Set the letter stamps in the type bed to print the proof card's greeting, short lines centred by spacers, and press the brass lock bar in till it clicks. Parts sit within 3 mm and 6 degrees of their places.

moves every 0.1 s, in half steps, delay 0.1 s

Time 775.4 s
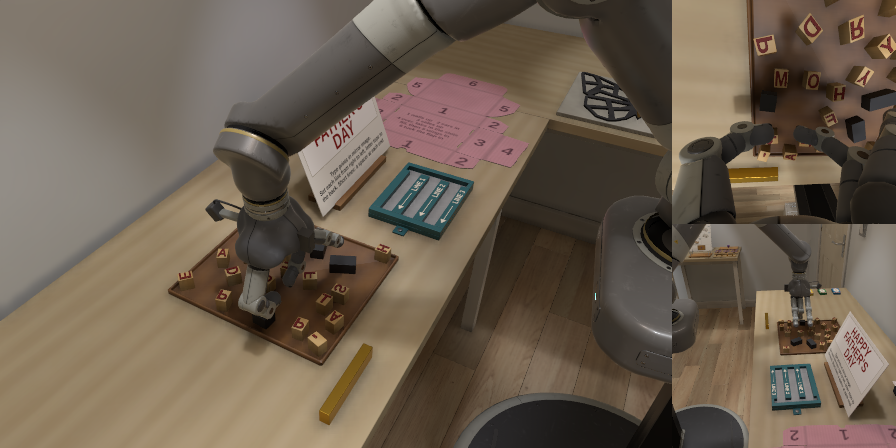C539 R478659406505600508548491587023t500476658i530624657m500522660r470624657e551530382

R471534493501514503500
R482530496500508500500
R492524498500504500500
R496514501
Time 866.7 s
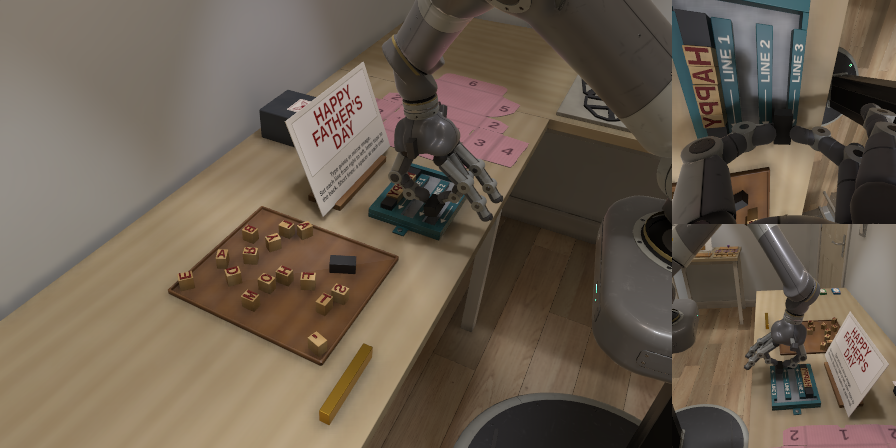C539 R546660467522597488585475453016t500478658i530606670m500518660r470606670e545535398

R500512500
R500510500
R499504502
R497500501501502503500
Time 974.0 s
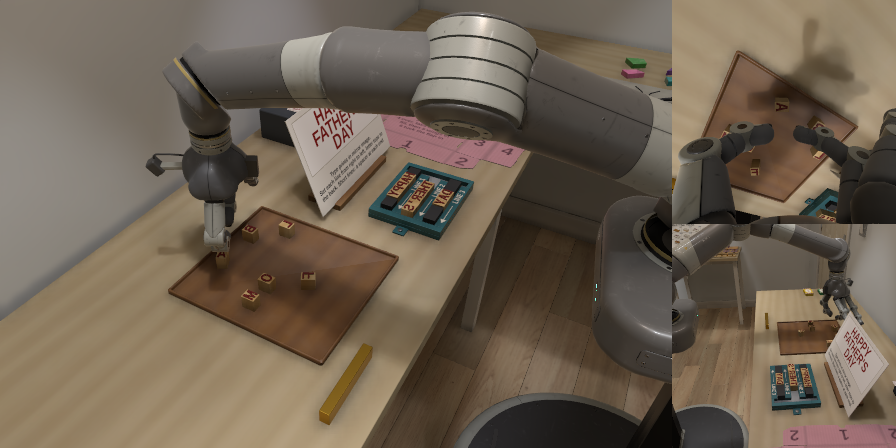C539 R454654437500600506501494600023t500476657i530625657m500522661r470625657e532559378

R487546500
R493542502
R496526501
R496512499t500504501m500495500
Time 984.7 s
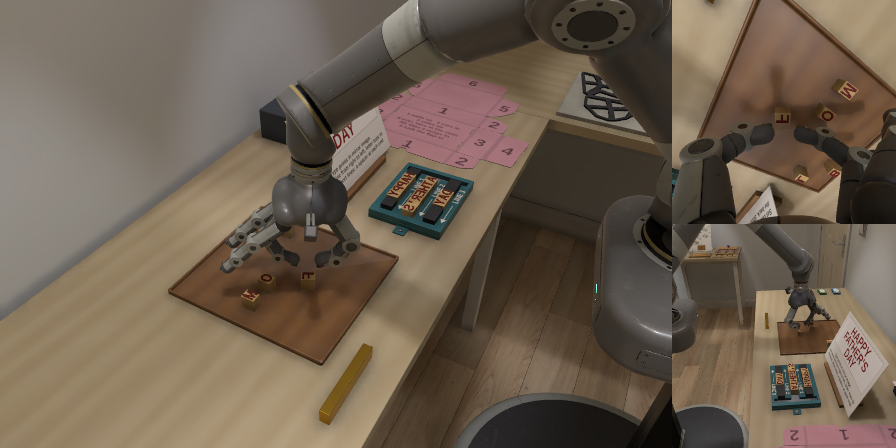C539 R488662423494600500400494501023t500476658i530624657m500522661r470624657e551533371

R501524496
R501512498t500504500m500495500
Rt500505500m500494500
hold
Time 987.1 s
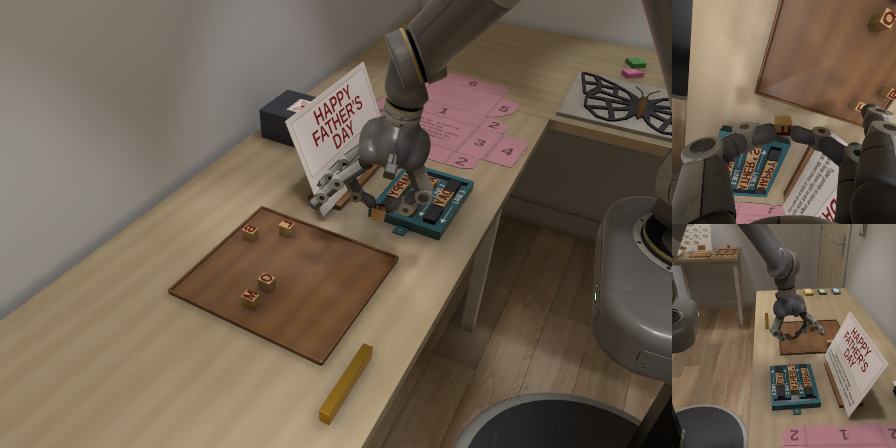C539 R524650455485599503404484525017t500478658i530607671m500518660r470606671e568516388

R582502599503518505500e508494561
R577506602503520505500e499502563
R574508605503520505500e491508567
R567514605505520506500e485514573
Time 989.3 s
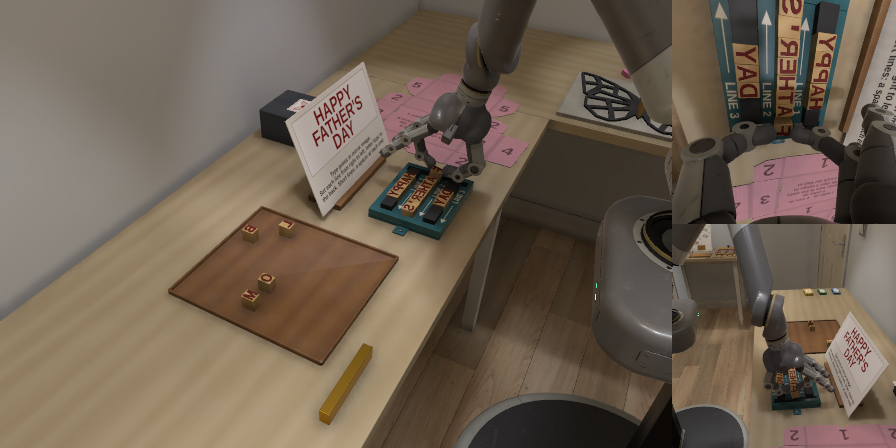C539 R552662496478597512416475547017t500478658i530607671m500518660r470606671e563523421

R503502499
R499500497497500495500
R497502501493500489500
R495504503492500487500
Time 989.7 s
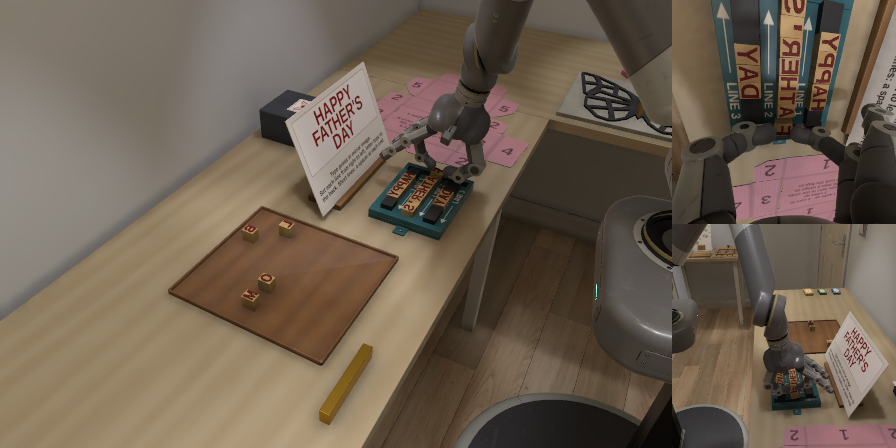C539 R552662496483598510415480548017t500478658i530607671m500518660r470606671e560525420

R496506501493500487500
R496506501493500487500
R496506501493500487500
R494508498495500490500
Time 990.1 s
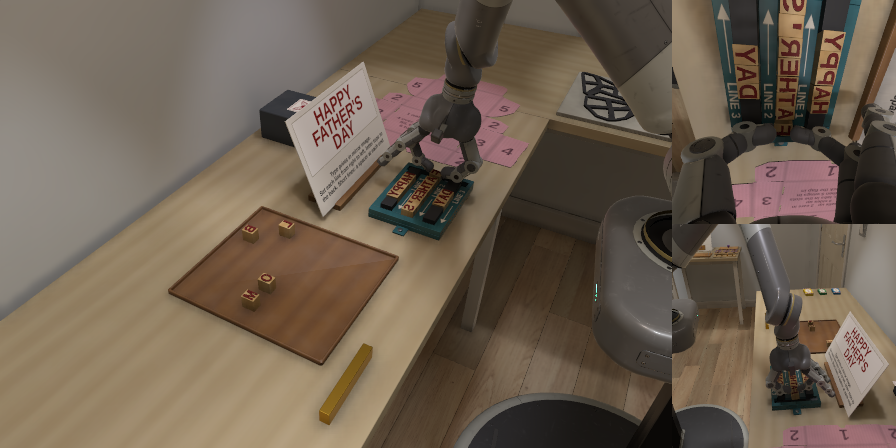C539 R551664496491599505413490549017t500478658i530607671m500518660r470606671e555529419

R494506498496500492500
hold
R499502497
hold
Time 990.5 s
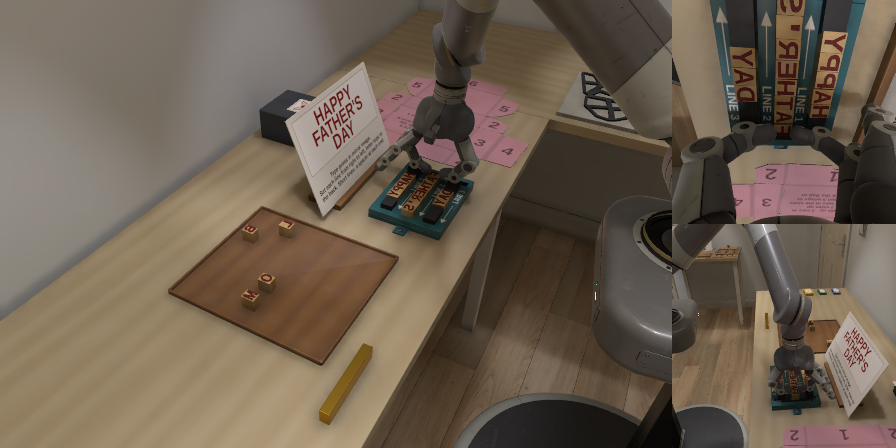C539 R550664496496600503413495549017t500478658i530607671m500518660r470606671e551532418

hold
R500502500
hold
Rm500498500
Rt500501500m500499500
R500500500t500499500m500501500
Rt500497500m500502500
R500498500m500503500
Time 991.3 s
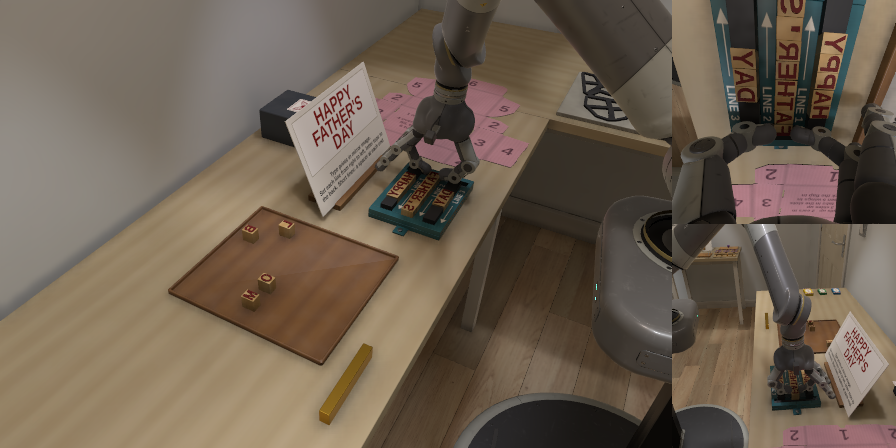C539 R550664496496600503413495549017t500478658i530607671m500518660r470606671e551532418

R500492500t500498500i500505497m500503500r500505497
R500484500t500497500i500511492m500504500r500512492
R500478500t500490500i500512491m500512500r500513491
R501472498t500485505i500511491m500519509r500510492
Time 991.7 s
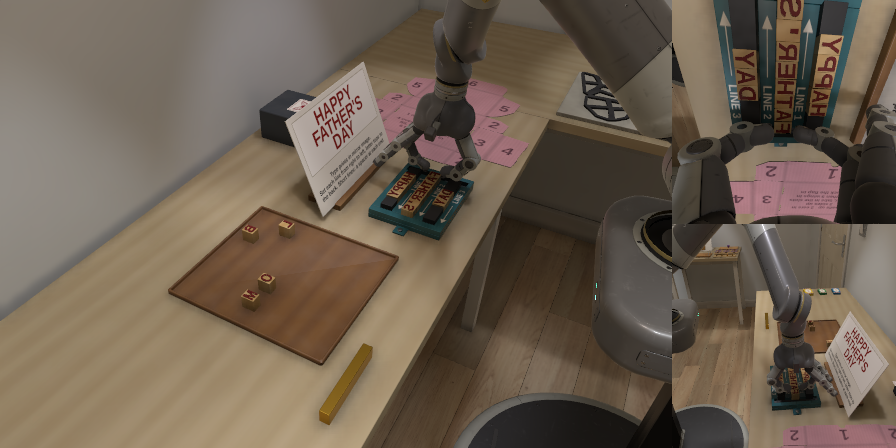C539 R550661496496600503413495549028t500473658i530616664m500524660r470616664e553530417

R496450492498504499500t500481515i500508493m500520516r500506495e512480470
R492428481498508499500t500472517i500505495m500525515r500505496e520470452
R482432452501518498500t500469513i500503497m500527509e521468429
R472448424501528498500t500468505m500528503r500504496
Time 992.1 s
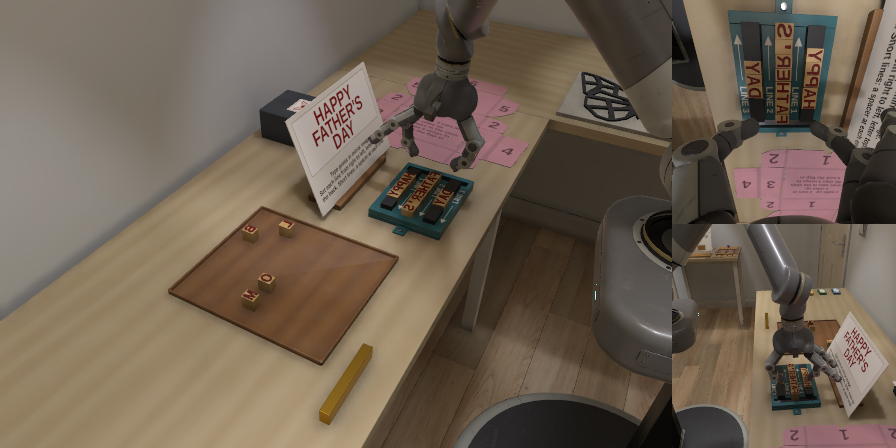C539 R548648491496600503417495555087t500445675i530623658m500555677r470622659e557524407

R461472404499536497500t500471501m500528501e532468418
R457492392496540499500i500501500e548464435
R457500390496540499500t500489499e556464449
R457502390499540497500e556466457
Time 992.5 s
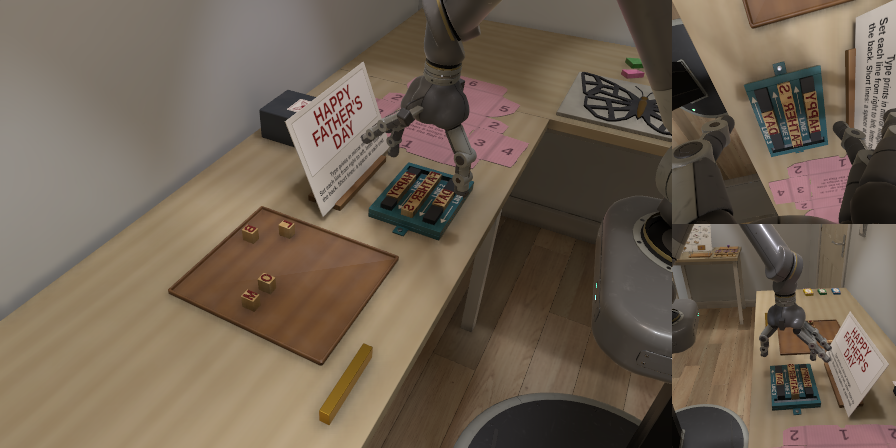C539 R541645471497600503433496574140t500418676i530625656m500581678r470624657e563519394

R458500394499540497500t500498500e540480452
R459500397498538499500e520496437
R460500395498538499500e511506426
R459500391496540499500e509514419
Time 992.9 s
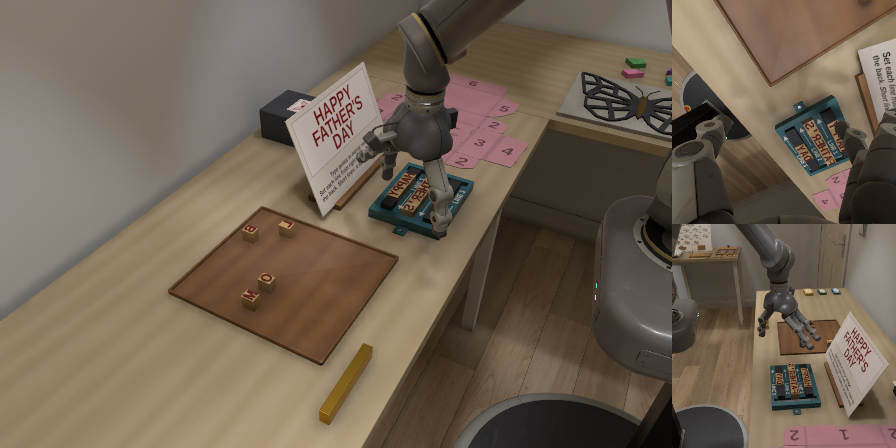C539 R531645444499600503462497592144t500415676i530625657m500583678r470624657e573515377

R455500389496542501500e508520414
R454500387497542501500
R455500383498542499500
R455500383498544499500
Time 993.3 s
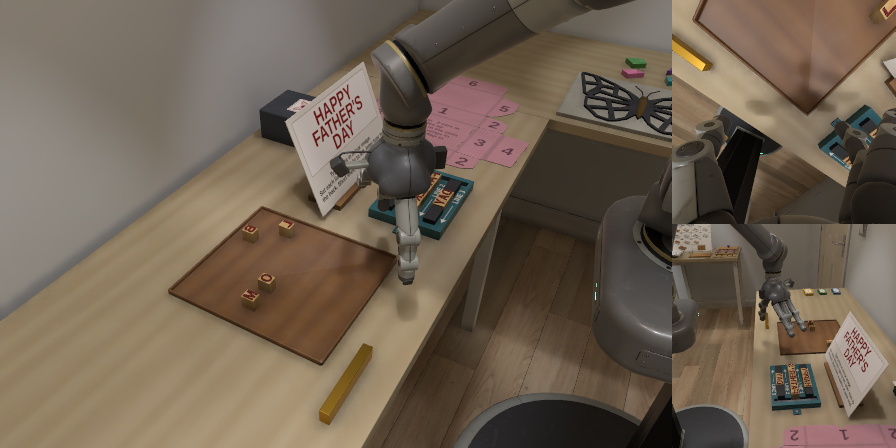C539 R521645419500600503494498600145t500415676i530625657m500583678r470624657e576520357

R453502382496544501500
R453506382496542501500
R457512385497542501500
R456518387497542501500e510560423
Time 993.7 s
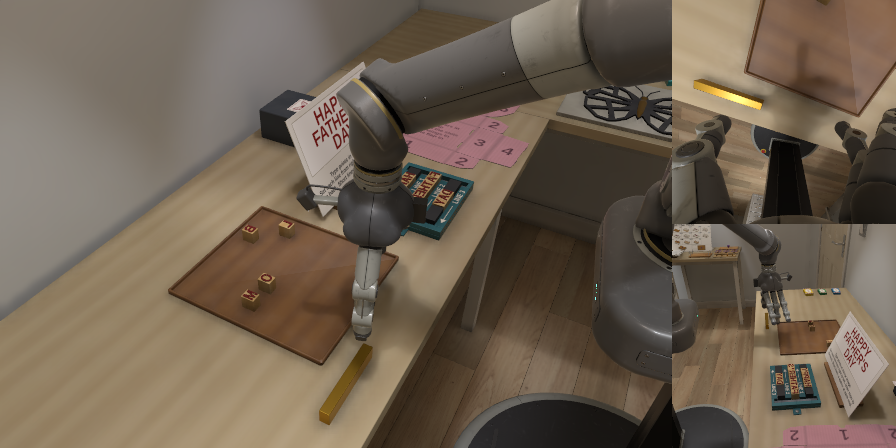C539 R511646393501600501528499596145t500415676i530625657m500583678r470624657e579530338

R461522399497536501500
R471524426497528501500
R481522454497518501500
R492516481497508501500
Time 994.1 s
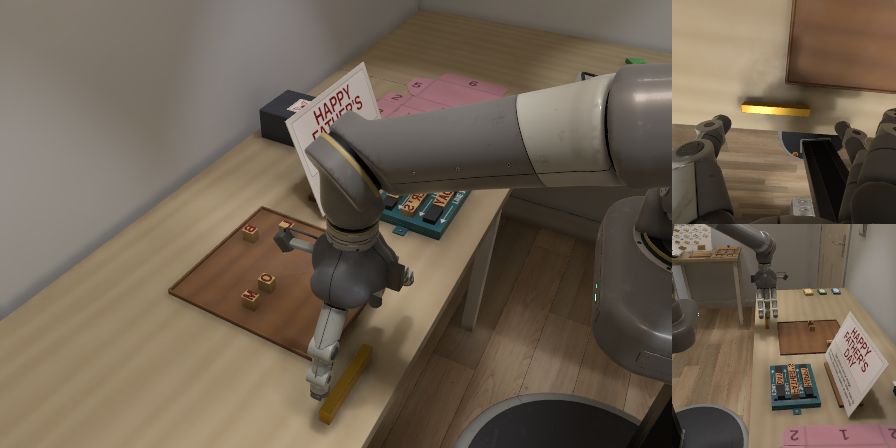C539 R504651375500600501548499588145t500415676i530625657m500583678r470624657e580541327

R497510495
hold
hold
hold
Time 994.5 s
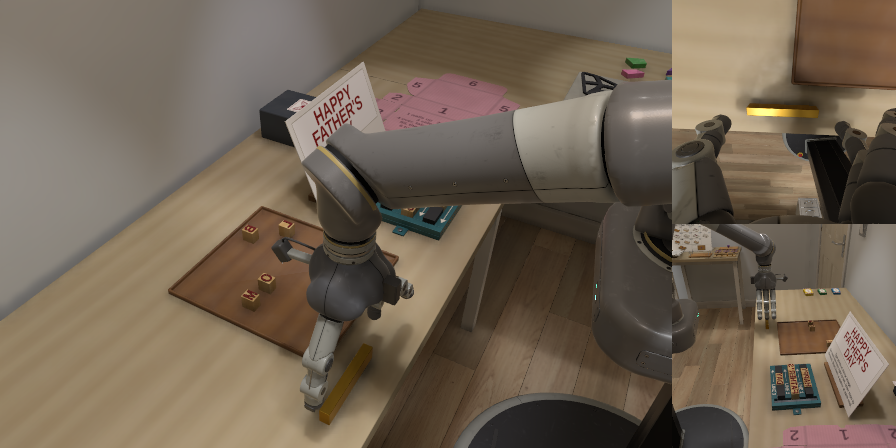C539 R504652375500600500549500587145t500415676i530625657m500583678r470624657e580542327

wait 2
R500510500
R500522500
R503536499
R503544499500498500500
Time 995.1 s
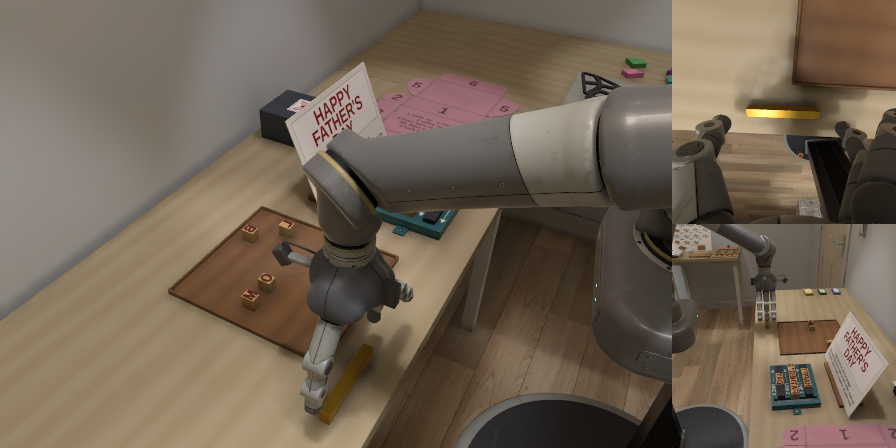C539 R504656375500600500549500587145t500415676i530625657m500583678r470624657e578544326

R503546499
R502540501
R502526501
R500512500
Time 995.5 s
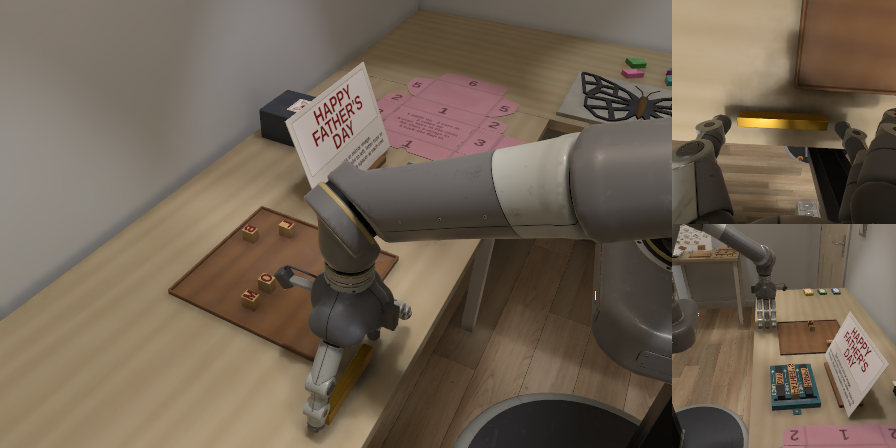C539 R504665374500600500548500588145t500415676i530625657m500583678r470624657e575548325

hold
hold
Rt500505500m500496500
Rt500506500
Rm500496500
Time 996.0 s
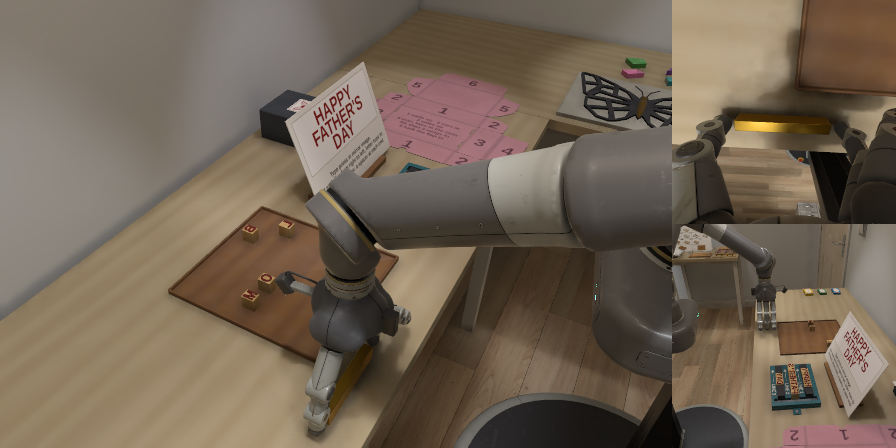C539 R504666374500600500548500588140t500417676i530625657m500580678r470624657e575548325

Rt500503500m500496500
Rt500502500m500496500
Rt500502500m500496500
Rt500498500m500496500
Rm500496500
Rt500501500m500499500
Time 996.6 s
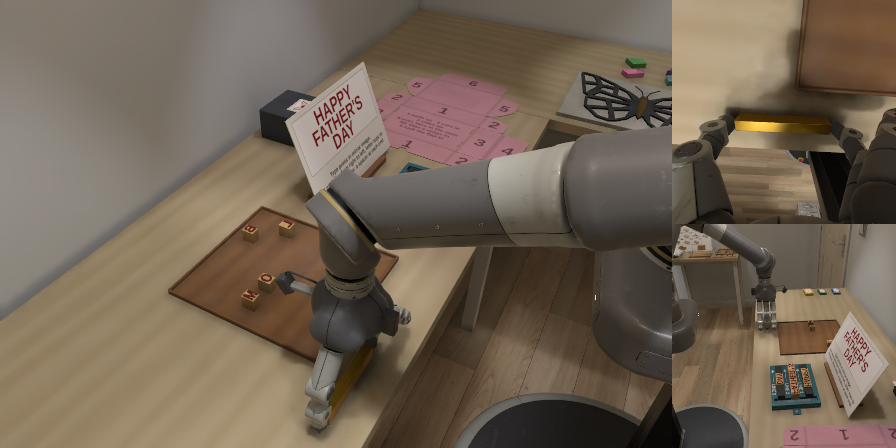C539 R504666374500600500548500588130t500420676i530625657m500573678r470624657e575548325

Rt500506501i500498501m500494501r500497503
Rt500509502i500494505m500490502r500493506
Rt500509502i500493506m500488502r500493506
Rt500509501i500492506m500486501r500492506
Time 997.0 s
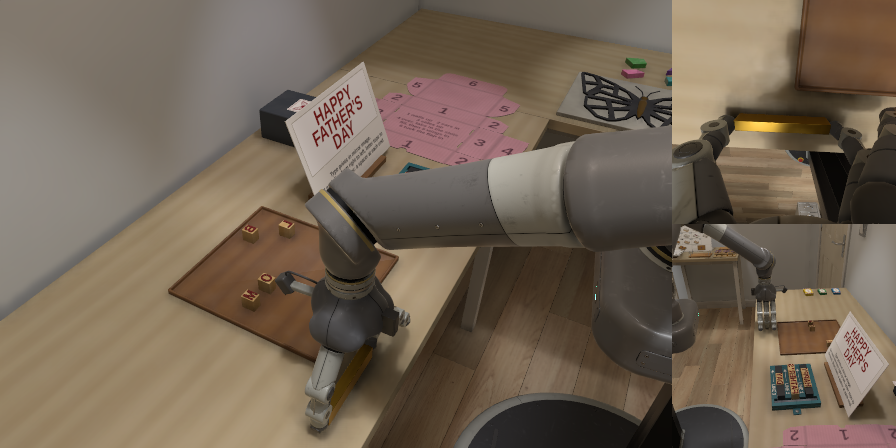C539 R504666374500600500548500588127t500422676i530620661m500572679r470619662e575548325

Ri500492506r500492506
Ri500492506r500492506
Ri500492505r500492505
Ri500492505r500492505
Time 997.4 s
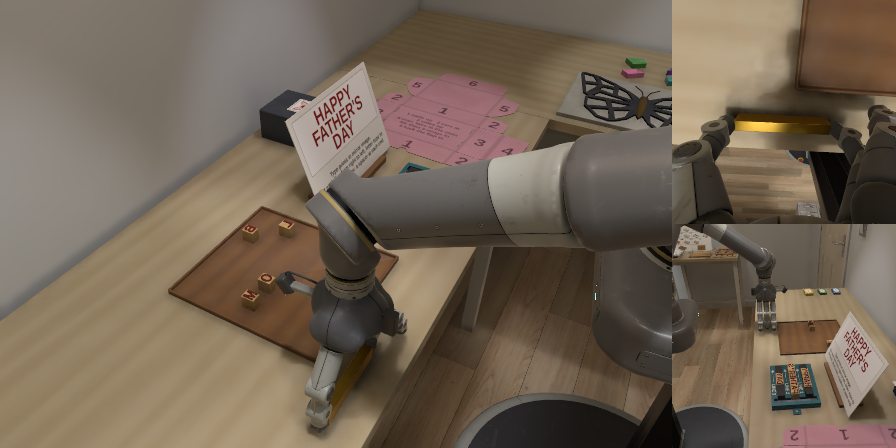C539 R504666374500600500548500588126t500422676i530612667m500572678r470611668e575548325

Ri500492505r500492505
Ri500492505r500492505
hold
hold
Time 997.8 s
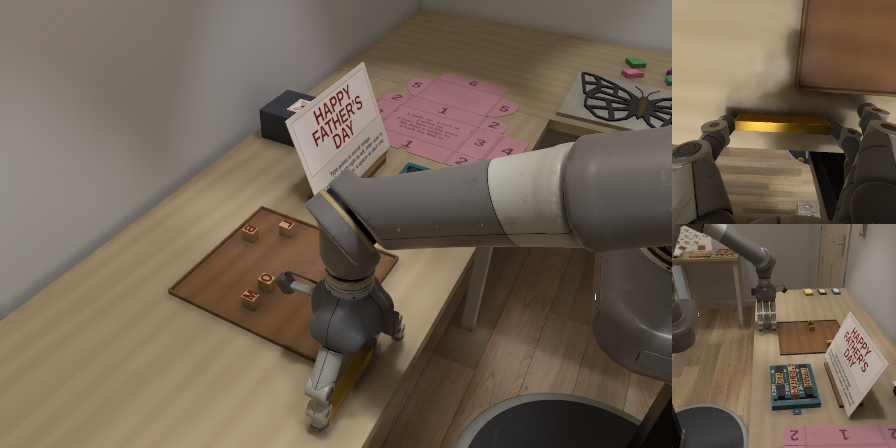C539 R504666374500600500548500588126t500422676i530601674m500572678r470601674e575549325

R500482500
R500462500
R502442501e522474505
R503430505500498500500
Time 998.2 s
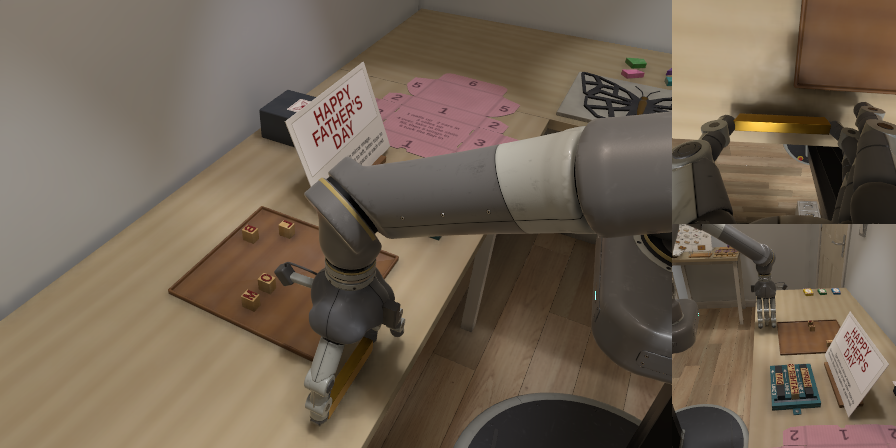C539 R504658374500600500548500588126t500422676i530599675m500572678r470599675e578545325

R509438524500492500500
R516456547500484500500
R528476576500474500500
R538492598501464503500
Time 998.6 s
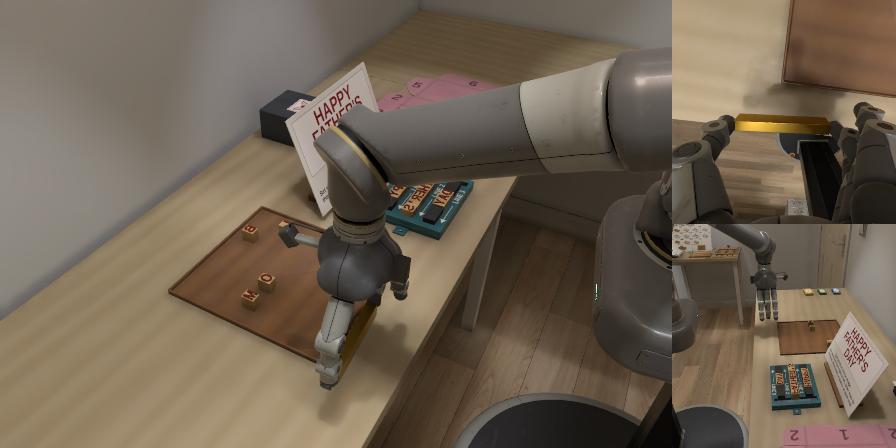C539 R508648384499600500537500593126t500422676i530599675m500571678r470599675e580535333

R544500613501460504500
R547500618501460503500
R547498618501460503500e481456586
R547498618501460503500e482460591
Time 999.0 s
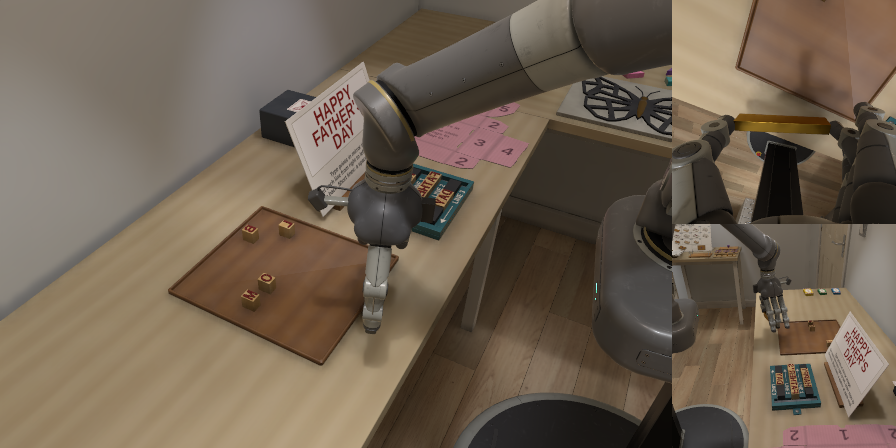C539 R518649410496600499506501600126t500422676i530599675m500572678r470599675e576523351

R545498615501460503500e484464596
R544498613501462503500e486470596
R542498606501464503500e485480588
R539498601499464502500e480490576
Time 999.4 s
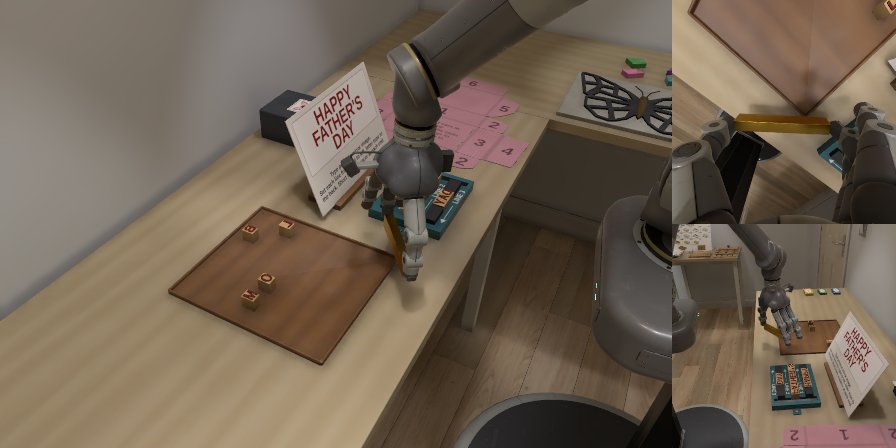C539 R528648434495600497477501597126t500422676i530599675m500571678r470599675e573516373

R536500598499466502500e481496574
R537500596499468502500e485498575
R537498594501468503500e487500574
R535498593501468503500e487502574
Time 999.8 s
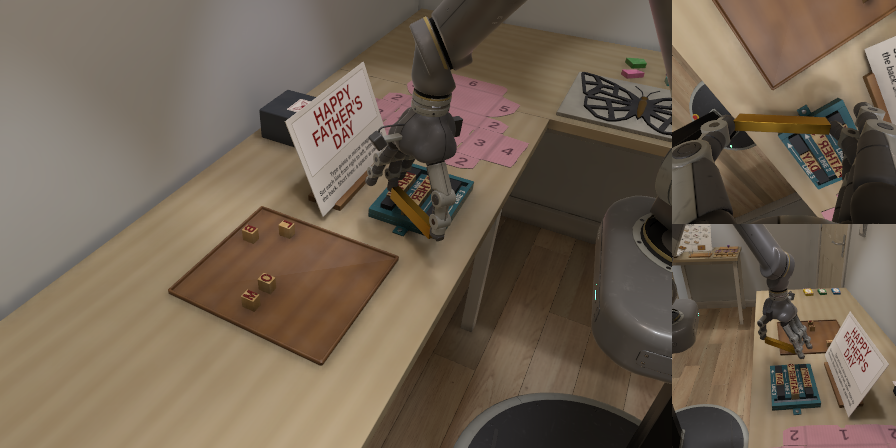C539 R535649453494600495455502589126t500422676i530599675m500571678r470599675e569515386

R535498593499466502500e487508575
R537502596499466502500e484514577
R538504598499468502500e485518579
R538506598499468502500e486524584
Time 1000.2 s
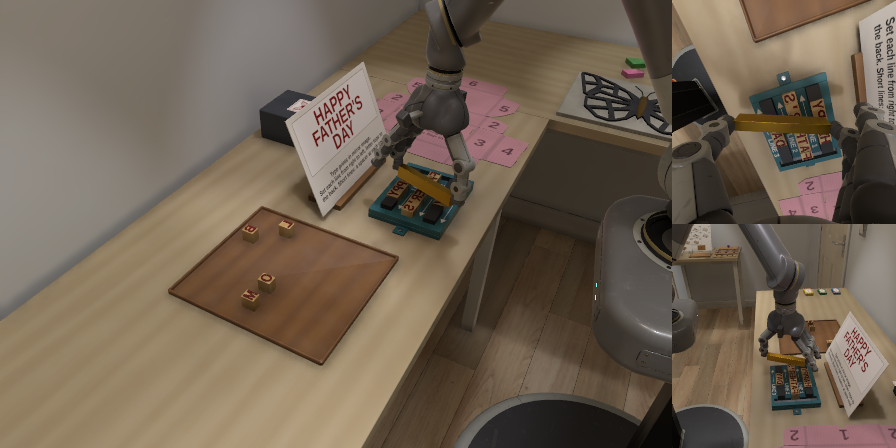C539 R544649477494600492431502572126t500422676i530599675m500571678r470599675e565518408

R539512601499466502500e487530588
R539518601499466502500e489534589
R531520581499472502500e493532575
R522520555499480502500e496526553
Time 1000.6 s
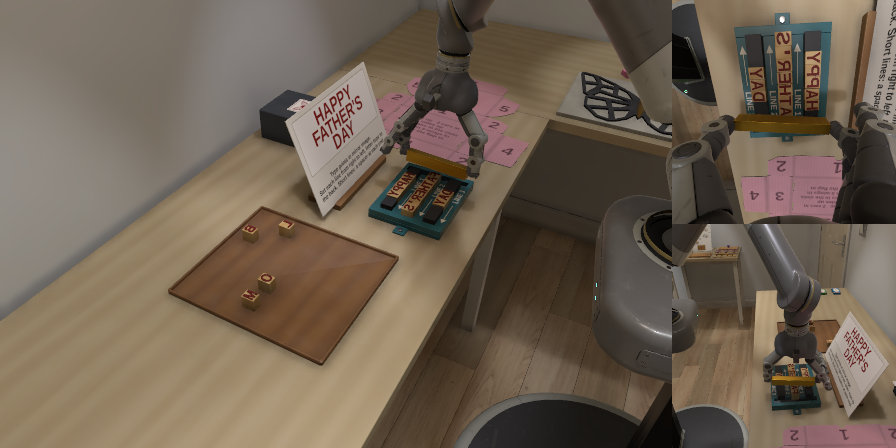C539 R552653498495599489415502553126t500422676i530599675m500571678r470599675e563525426

R510514528502490501500
R503508509502496501500
R502504501
hold
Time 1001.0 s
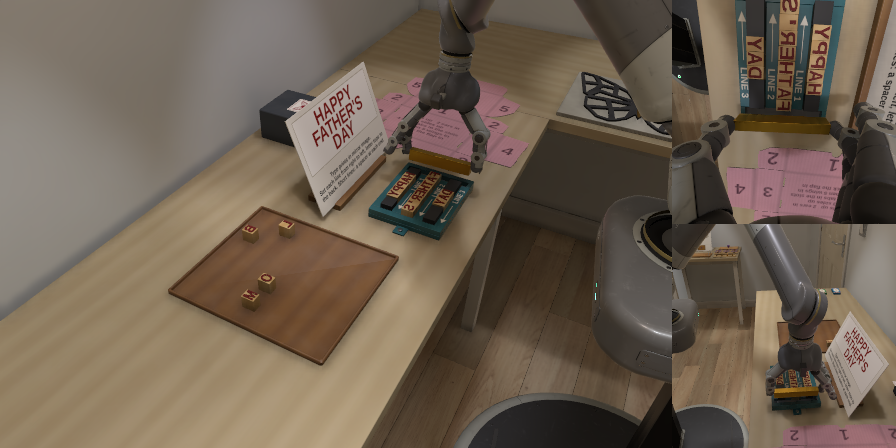C539 R553655501495599488413501548126t500422676i530599675m500571678r470599675e562528430

hold
hold
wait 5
R499506502497500501500
R499514502496500501500
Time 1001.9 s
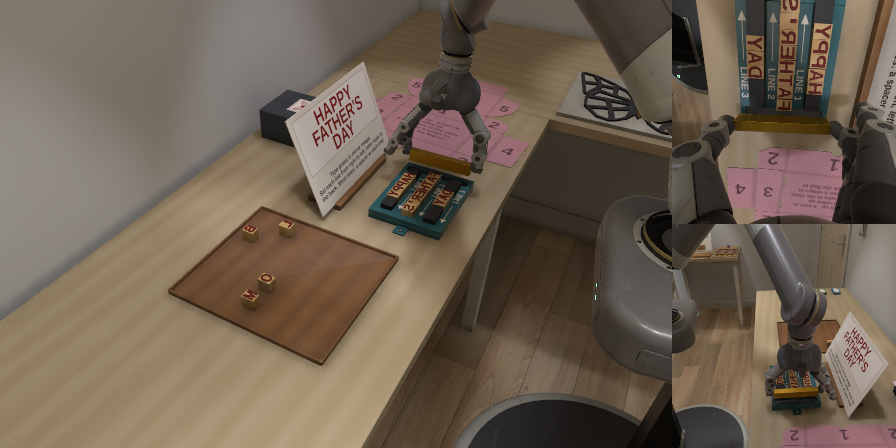C539 R553656501495599489413501549126t500422676i530599675m500571678r470599675e562528431

R499518502
R498516499
R497512495
R496508492
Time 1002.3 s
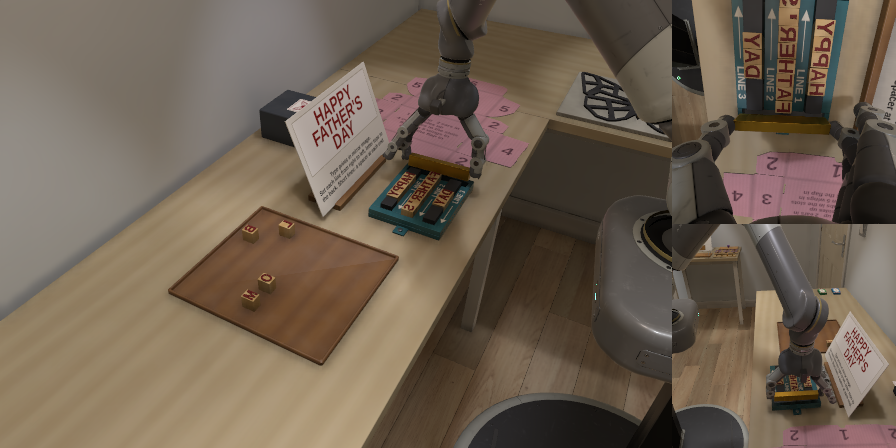C539 R553659502495599487413502549126t500422676i530599675m500571678r470599675e561530433

R497504495
R501502498
R499502502
R497502501499500502500
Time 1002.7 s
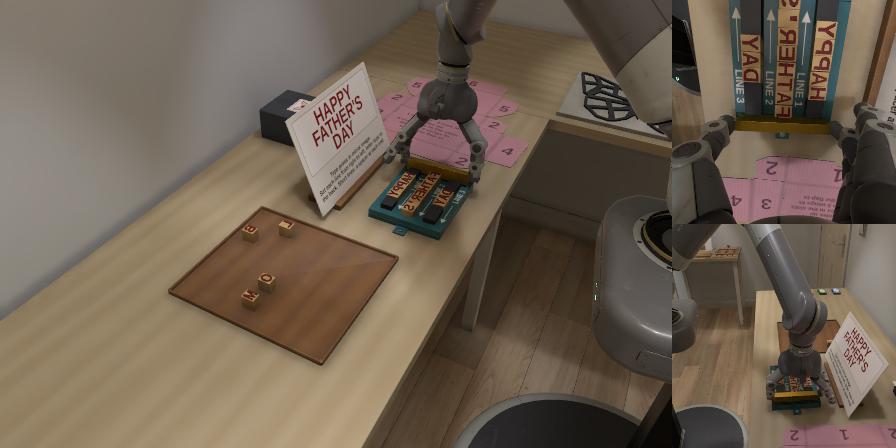C539 R553661501495599487413502549126t500422676i530599675m500571678r470599675e561530433

R498500499501500503500
R502500501503502503500
R502500501
R502500501
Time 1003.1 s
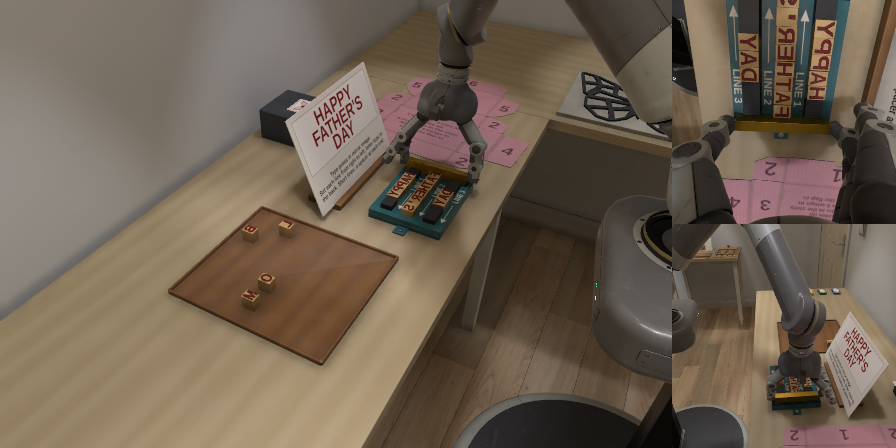C539 R552661501493599488413500549126t500422676i530599675m500571678r470599675e561530433

R500502500505498497500
R501504498510498495500
R497504495515500492500
R496506492515500492500
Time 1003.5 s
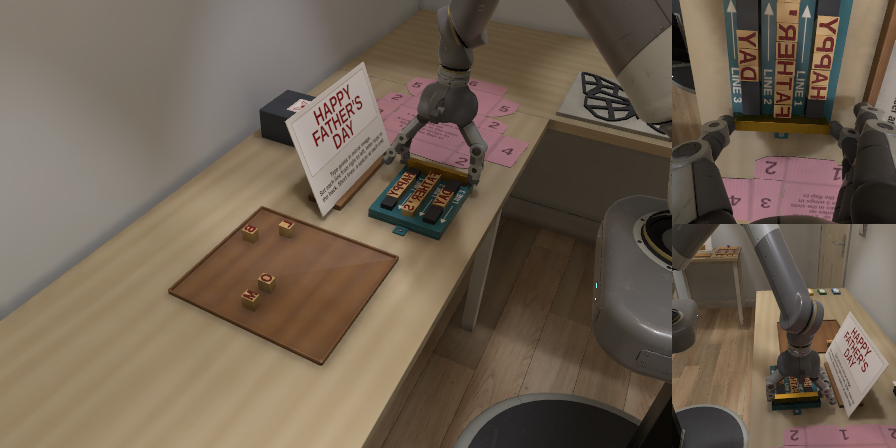C539 R553662501496600493413500549126t500422676i530599675m500571678r470599675e560529429

R497504495511500493500
R499502497506500495500
hold
hold
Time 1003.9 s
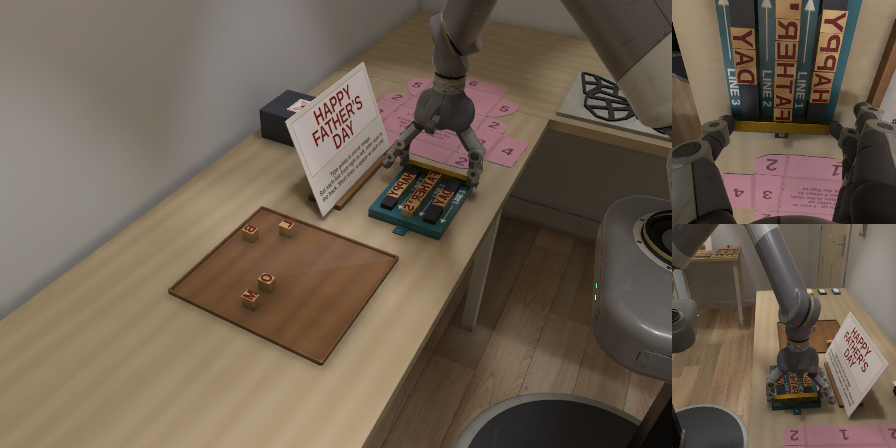C539 R552663500500600500413500549126t500422676i530599675m500571678r470599675e558529426

hold
R500500500t500505501m500494501
Rt500499500m500500501
Rt500498500m500501500
Rt500497500m500502500
